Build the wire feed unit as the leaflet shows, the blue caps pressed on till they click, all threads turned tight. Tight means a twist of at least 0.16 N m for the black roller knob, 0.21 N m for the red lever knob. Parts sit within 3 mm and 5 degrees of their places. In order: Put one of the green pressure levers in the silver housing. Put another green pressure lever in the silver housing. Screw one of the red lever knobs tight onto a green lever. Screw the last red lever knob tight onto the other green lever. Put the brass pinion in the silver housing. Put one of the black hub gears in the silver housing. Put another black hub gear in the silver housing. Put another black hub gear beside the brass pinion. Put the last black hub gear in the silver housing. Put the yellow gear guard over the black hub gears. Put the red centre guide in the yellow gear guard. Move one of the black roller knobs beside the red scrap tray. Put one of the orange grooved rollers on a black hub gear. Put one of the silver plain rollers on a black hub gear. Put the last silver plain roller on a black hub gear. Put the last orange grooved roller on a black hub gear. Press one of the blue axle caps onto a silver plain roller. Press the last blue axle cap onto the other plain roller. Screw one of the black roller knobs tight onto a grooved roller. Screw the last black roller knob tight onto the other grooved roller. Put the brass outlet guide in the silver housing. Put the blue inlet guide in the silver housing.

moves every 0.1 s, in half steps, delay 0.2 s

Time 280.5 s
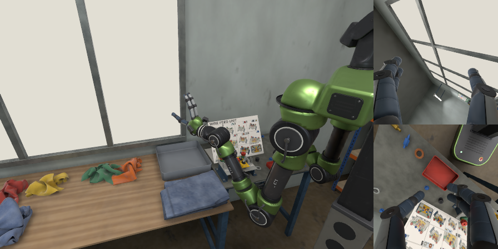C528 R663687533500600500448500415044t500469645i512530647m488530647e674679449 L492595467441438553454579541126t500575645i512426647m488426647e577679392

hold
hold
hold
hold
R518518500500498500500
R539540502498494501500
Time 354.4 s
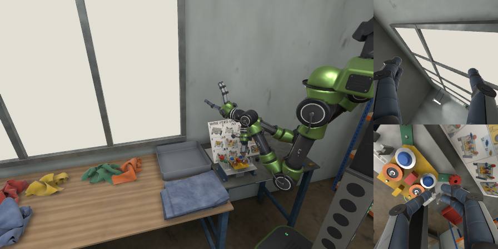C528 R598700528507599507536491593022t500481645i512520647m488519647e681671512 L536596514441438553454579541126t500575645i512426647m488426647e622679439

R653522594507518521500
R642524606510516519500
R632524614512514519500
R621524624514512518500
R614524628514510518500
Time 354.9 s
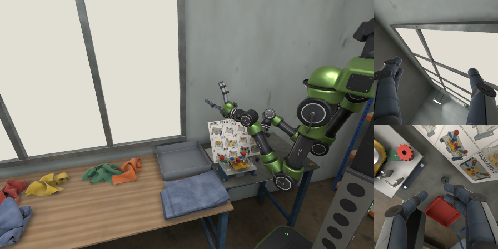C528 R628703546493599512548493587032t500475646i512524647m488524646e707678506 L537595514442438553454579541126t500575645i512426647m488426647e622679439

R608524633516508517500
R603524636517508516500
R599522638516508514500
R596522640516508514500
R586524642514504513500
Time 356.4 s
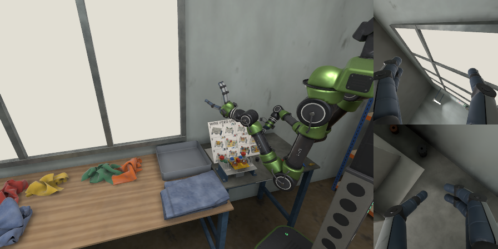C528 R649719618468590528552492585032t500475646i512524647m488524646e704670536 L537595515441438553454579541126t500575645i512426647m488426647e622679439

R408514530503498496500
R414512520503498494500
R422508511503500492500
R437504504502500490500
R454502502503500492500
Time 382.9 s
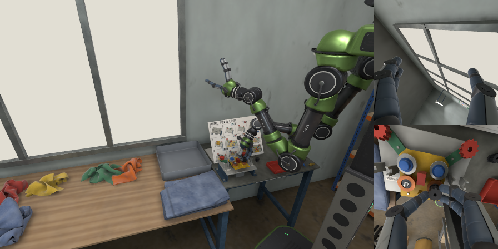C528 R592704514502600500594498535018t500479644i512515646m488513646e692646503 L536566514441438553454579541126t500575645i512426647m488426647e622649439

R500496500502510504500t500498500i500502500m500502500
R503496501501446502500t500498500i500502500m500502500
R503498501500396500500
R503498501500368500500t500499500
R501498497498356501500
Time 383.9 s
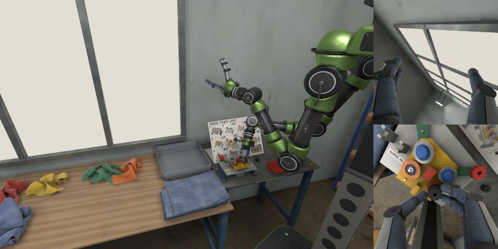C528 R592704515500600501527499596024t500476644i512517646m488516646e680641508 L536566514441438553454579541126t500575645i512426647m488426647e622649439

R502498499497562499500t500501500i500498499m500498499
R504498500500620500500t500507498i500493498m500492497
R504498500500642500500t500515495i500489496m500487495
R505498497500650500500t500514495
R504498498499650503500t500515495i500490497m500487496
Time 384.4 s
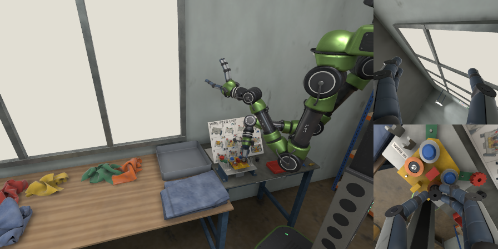C528 R592704515501600501551499586019t500479644i512514645m488515646e684643507 L536566514441438553454579541126t500575645i512426647m488426647e622649439

R503498496499648503500i500491497
R503496496500630504500t500509497i500494498m500492497
R501496497500590504500t500501499i500499499m500499499
R501498497500534504500t500499500i500501500m500501500
R502498499501466502500t500498500i500502500m500502500
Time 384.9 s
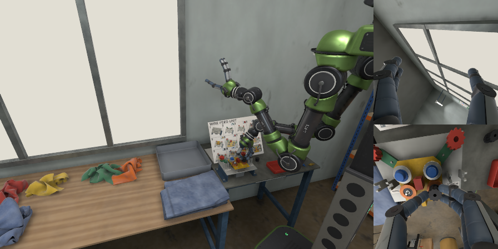C528 R592704515501600499599499511020t500478644i512514646m488515646e694647502 L536566514441438553454579541126t500575645i512426647m488426647e622649439

R502498499501412502500
R502498499501376502500
R500498500499358503500
R498498501499352503500
R498496501499350503500t500503501i500499501m500499500
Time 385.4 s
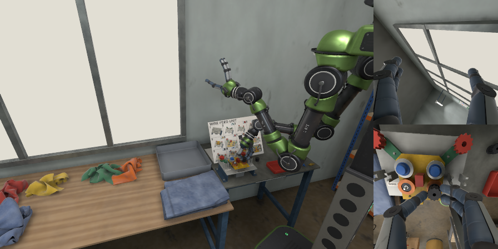C528 R592704515501600500581499558024t500476644i512516646m488516646e690645504 L536566514441438553454579541126t500575645i512426647m488426647e622649439

R499496498498348501500t500502500i500499500m500497499
R501496497498370501500t500508498i500493498m500492498
R502496499497450499500t500514495i500488496m500488496
R502496499497538499500t500514495
R504496498499606498500t500514495i500486495m500487495
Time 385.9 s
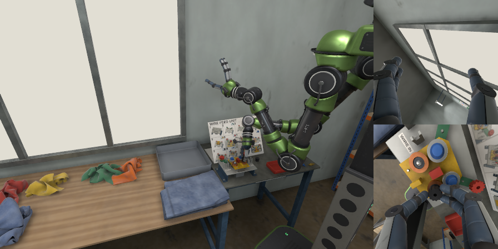C528 R592704515499600500505500600020t500479644i512516646m488514646e676639509 L536566514441438553454579541126t500575645i512426647m488426647e622649439

R504496498500636500500
R504496498500648500500
R502496499499650503500
R502496499499650503500i500488496
R502496499500640504500t500511497i500491497m500491497
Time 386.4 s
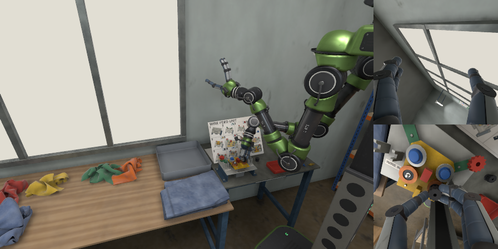C528 R592704515502600500577499563018t500479644i512514646m488513646e688645505 L536566514441438553454579541126t500575645i512426647m488426647e622649439

R502496499500602504500t500504499i500497499m500497499
R500496500502552504500t500499500i500501500m500501500
R502496499502482504500t500498500i500502500m500502500
R502498499501424502500t500498500i500502500m500502500
R502498499501384502500
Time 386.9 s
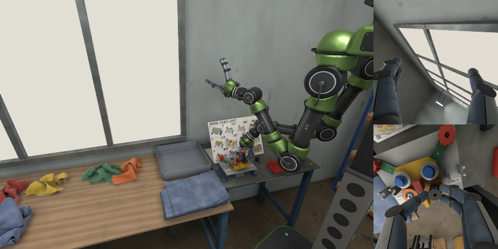C528 R592704515500600499600500509023t500477645i512516646m488516646e694647502 L537566514441438553454579541126t500575645i512426647m488426647e622649439

R500498500500362500500
R500498500499354503500
R500498500498350501500t500501500i500499500m500499500
R500498500498348501500t500503500
R499496498498352501500t500503501
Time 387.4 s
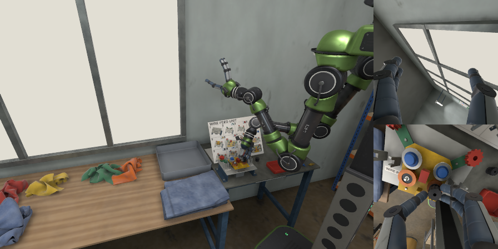C528 R592704515500600501557499582025t500475645i512517646m488516646e685644506 L536566514441438553454579541126t500575645i512426647m488426647e622649439

R501496497497386499500t500501501i500499500
R504496498497432499500t500503499i500496499m500496499
R504496498t500510496i500491497m500491497
R504496498499490498500t500515494i500487495m500487495
Rt500512495m500489495
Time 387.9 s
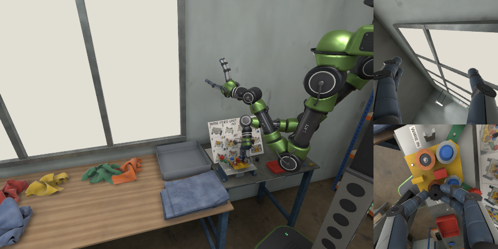C528 R592704515499600500490500600020t500479645i512517646m488515646e673638510 L536566514441438553454579541126t500575645i512426647m488426647e622649439

R502496499t500509497i500490497m500490497
Rt500510496i500489496m500489496
Rt500512496i500487496m500488496
R502496499500518500500t500514495i500486495m500487495
R502498499501560502500
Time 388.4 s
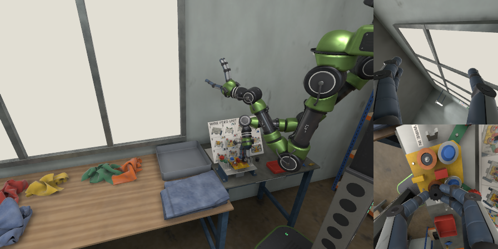C528 R592704515500600500489500599019t500480644i512516646m488515646e673637510 L536566514441438553454579541126t500575645i512426647m488426647e622649439

R502498499501602502500m500487495
R504496498500632500500
R504496498498644501500t500510497i500490496m500490496
R504496498498648501500t500509498i500491497m500491497
R502498499499650503500t500511496i500490496m500490496
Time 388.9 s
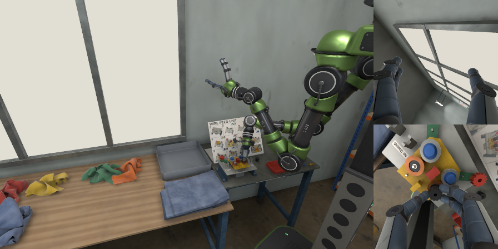C528 R592704515501600500550499587018t500479644i512515646m488514646e683643507 L537566514441438553454579541126t500575645i512426647m488426647e622649439

R502498499499648503500t500513496i500489496m500489496
R502496499500632504500t500509497i500493497m500493497
R502496499500592504500t500502500i500499500m500498500
R502496499501538502500t500499500i500501500m500501500
R502498499501470502500t500497500i500502500m500502500
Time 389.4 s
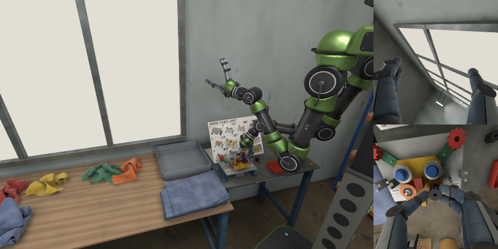C528 R592704515500600500599500512020t500479645i512515646m488515646e694647502 L536566514441438553454579541126t500575645i512426647m488426647e622649439

R503498501500416500500t500497500i500503500m500503500
R503500501500378500500
R502498499498360501500
R499498498499352503500
R499496498498350501500t500503500i500497500m500498500
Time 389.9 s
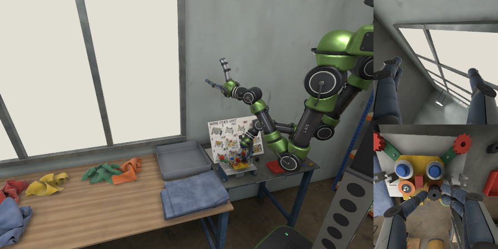C528 R592704515501600501583499556027t500475645i512519647m488518647e690645504 L536566514441438553454579541126t500575645i512426647m488426647e622649439

R499496498498348501500t500504501
R501496497497364499500
R502496499497440499500t500501500i500499500
R504498498497530499500t500506497i500494498m500494498
R504498500498602501500t500512495i500490496m500489496
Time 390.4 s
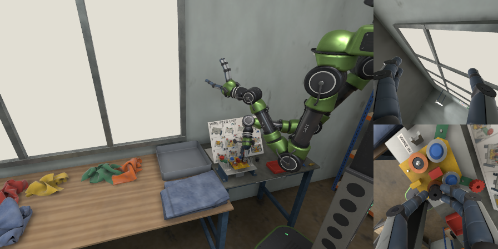C528 R591704515500600501505499600023t500477646i512517647m488517647e676639509 L536566514441438553454579541126t500575645i512426647m488426647e622649439

R504498500498636501500t500510496i500492497m500490496
R504496498498646501500t500511496i500492497m500490496
R504496498498650501500t500512495i500491497m500490496
R504496498499648503500t500515495i500490497m500489496
R502496499502642504500t500512496i500492497m500491497
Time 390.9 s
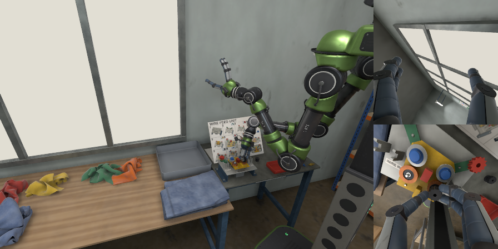C528 R592704515501600500576499565019t500478645i512514646m488515646e688645505 L536566514441438553454579541126t500575645i512426647m488426647e622649439

R501496497500606504500t500505499i500497499m500497499
R501496497500560504500t500499500i500501500m500501500
R502496499502490504500t500498500i500502500m500502500
R502496499501430502500t500497500i500503500m500502500
R502498499500386500500
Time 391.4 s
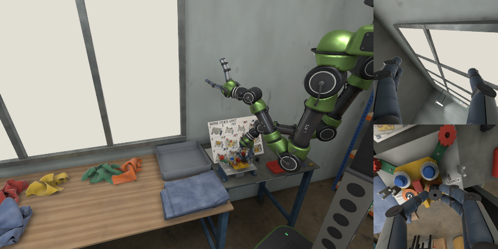C528 R592704515500600499600500508023t500477645i512516646m488516646e695647502 L537566514441438553454579541126t500575645i512426647m488426647e622649439

R500498500500364500500
R500498500499354503500m500501500
R500496500499350503500i500499500m500499500
R500496500496348502500t500504500i500498500m500498500
R499496498498352501500
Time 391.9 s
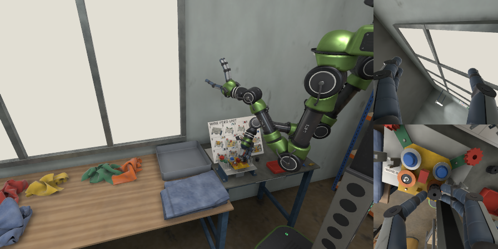C528 R592704515500600501559499581026t500475645i512518646m488518646e686644506 L536566514441438553454579541126t500575645i512426647m488426647e622649439

R501496497497414499500
R502498499497504499500t500501500
R504498498499584498500t500506498i500494498m500494498
R504498500500628500500t500511496i500490496m500490496
R505496497500644500500t500512496m500489496
